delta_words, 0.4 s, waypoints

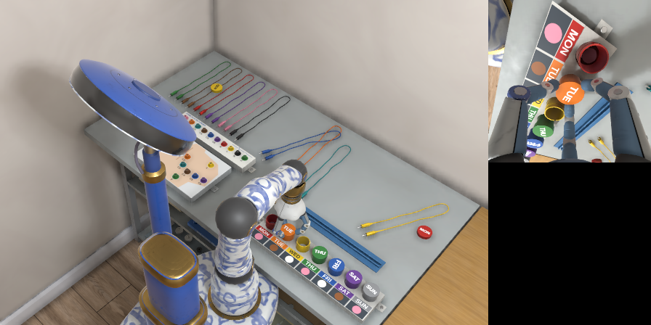R 155 1433 1085, 0 100 0, 68 0 73, 41, tips 0 -27 146, 24 15 146, -26 15 146. Base. Camera 1487, 1 73 69, 100 -2 0

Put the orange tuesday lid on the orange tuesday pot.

R right 0 tipaway 0 open 14t500491500i507504500m493504500 B500500500
